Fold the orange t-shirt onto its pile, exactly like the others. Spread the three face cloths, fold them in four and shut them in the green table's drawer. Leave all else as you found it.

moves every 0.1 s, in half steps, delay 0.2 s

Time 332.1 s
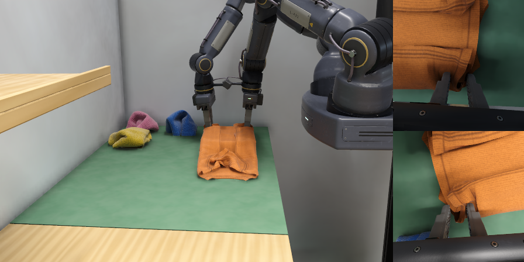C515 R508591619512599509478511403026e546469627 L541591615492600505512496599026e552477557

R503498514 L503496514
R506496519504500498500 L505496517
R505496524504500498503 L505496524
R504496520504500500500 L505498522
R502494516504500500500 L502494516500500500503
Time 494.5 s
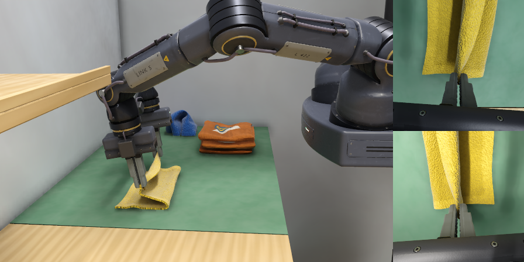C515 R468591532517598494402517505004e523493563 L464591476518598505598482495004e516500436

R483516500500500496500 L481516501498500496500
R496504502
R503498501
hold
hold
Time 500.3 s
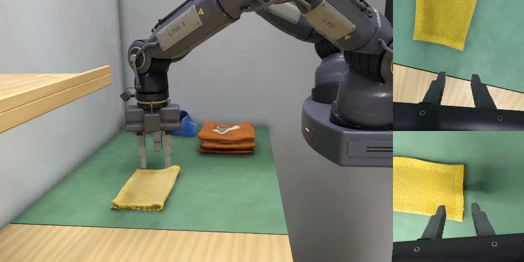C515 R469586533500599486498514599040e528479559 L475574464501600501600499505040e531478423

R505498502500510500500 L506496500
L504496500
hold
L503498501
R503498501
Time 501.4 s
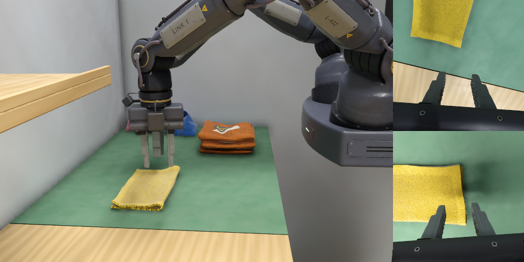C515 R469591532499599486508514599040e527481558 L477574463500600500600500506040e532477423

R496538495
R499522498
R500506500500498500500
hold
hold
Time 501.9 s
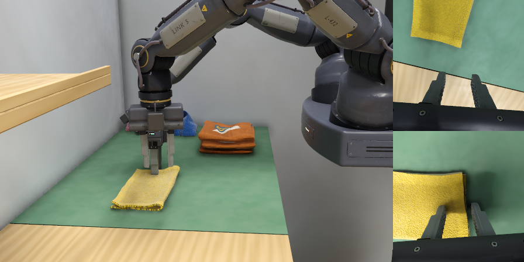C515 R468602530499599486507514599040e524491556 L477574463500600500600500506040e532477423

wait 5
R500500500
R500504500
R503506501
R503506501
hold
hold
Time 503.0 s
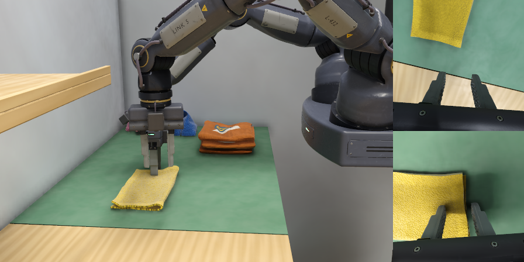C515 R467602530499599486506514599040e524492556 L477574463500600500600500506040e532477423

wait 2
R503506501500500500496
R504504498
R503504497498500501491
hold
R504504498500500500494
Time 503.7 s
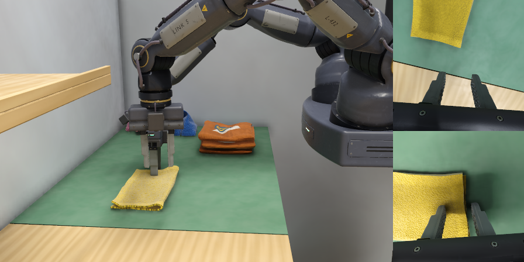C515 R467602530499599487506513599039e524492555 L477574463500600500600500506040e532477423

R504504498
R504504498500500500494
R503504497
R502506499500500500495
R503504497
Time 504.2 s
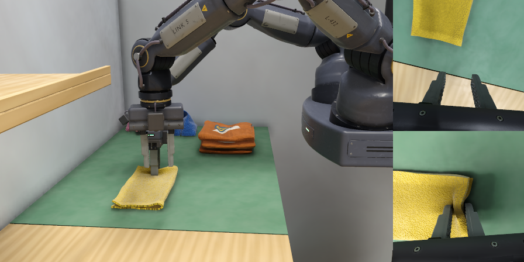C515 R467602529499599486506514599021e524492555 L477574463500600500600500506040e532477423

R504504498502500499495
hold
R502506499500500500496
R504506498
R504504498500500500495
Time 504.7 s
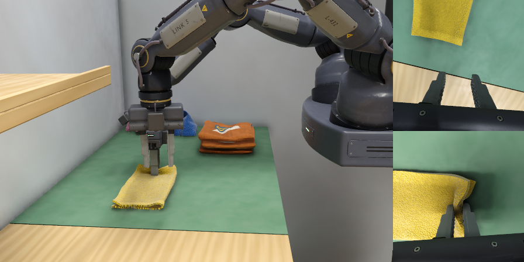C515 R467602528499599486506514599011e524492554 L477574463500600500600500506040e532477423

R503506497502500499495
hold
R504504498500500500500
hold
hold
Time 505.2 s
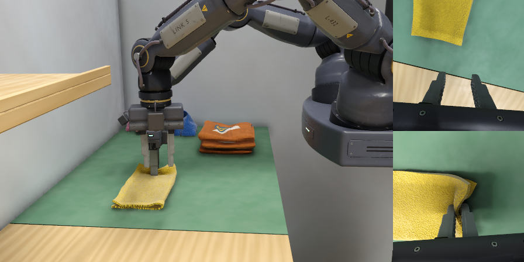C515 R467602527499599486507514599009e524493554 L477574463500600500600500506040e532477423

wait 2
R504494494504500500500 L516500498501492502500
R504480488508500499500 L530502494501486502500
R503470481510500498500 L542502492500480500500
R500464483511500500500 L547502494500478500500
R499462481511500500500 L547502494500478500500
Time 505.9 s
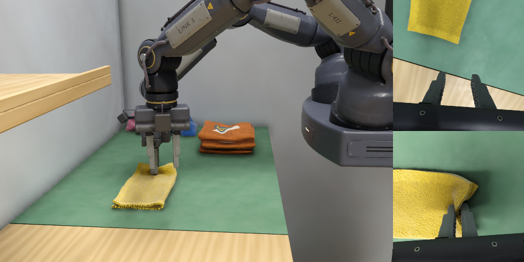C515 R467600525499599490507510599008e525491551 L481574462500600500599500512040e534475422

R498464479511500500500 L545504493500480500500e520486490
R499470477511500500500 L541504494500480500500e518490491
R498470475511502500500 L542504496500480500500
R499472477510502498500 L543504494500480500500
R498476475510502498500 L543504494500480500500
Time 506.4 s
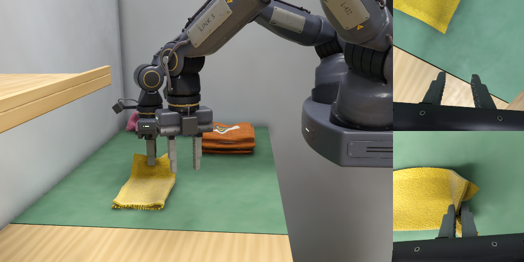C515 R466591519500600499507501600008e528489543 L492575460500600500595500532040e540470420

R499478470513502499500 L545506495500480500500
R498478468513502499500 L547506494500478500500
R497478467513502499500 L548506491500476500500
R498480468513502499500 L548506491500476500500
R498484473511500500500 L541506494500480500500
